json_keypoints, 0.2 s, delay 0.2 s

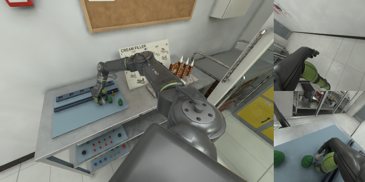R 509 -266 23, -16 -2 -99, -5 100 -1, 20, tips 15 22 124, 15 71 125, 6 44 74, -10 40 66, -21 39 59. L 270 483 255, 0 0 -100, -85 -53 -1, 96, tips 15 12 123, 21 -106 124, 4 -106 125, -13 -107 122, -28 -104 102. Base. Head -52 46. Camera 70 -64 565, 43 -55 -72, -79 -61 0
{"right": {"points": [528.2, -264.6, 141.3, 510.3, -286.5, 23.0, 508.3, -246.4, 22.7], "thumb": [15.0, 22.4, 124.2], "index": [15.3, 71.5, 125.2], "middle": [6.1, 43.6, 73.9], "ring": [-9.8, 40.2, 65.7], "little": [-21.4, 38.7, 59.3]}, "left": {"points": [269.0, 482.1, 375.4, 220.3, 452.1, 255.0, 318.8, 513.3, 255.7], "thumb": [15.0, 12.0, 123.1], "index": [21.1, -105.7, 124.2], "middle": [4.0, -106.2, 125.3], "ring": [-12.6, -106.9, 121.5], "little": [-28.1, -104.4, 102.2]}, "base": [0.0, 0.0, 0.000], "head": [-0.913, 0.798]}

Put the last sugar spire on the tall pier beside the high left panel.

{"right": {"points": [528.2, -264.4, 141.3, 510.0, -281.7, 22.9, 508.6, -250.7, 22.7], "thumb": [15.1, 29.2, 124.2], "index": [15.4, 64.9, 125.3], "middle": [5.9, 43.9, 73.3], "ring": [-9.9, 40.2, 65.8], "little": [-21.2, 38.7, 59.3]}, "left": {"points": [269.1, 482.3, 375.2, 220.4, 452.3, 254.9, 319.0, 513.4, 255.6]}, "base": [0.2, -0.1, 0.000]}
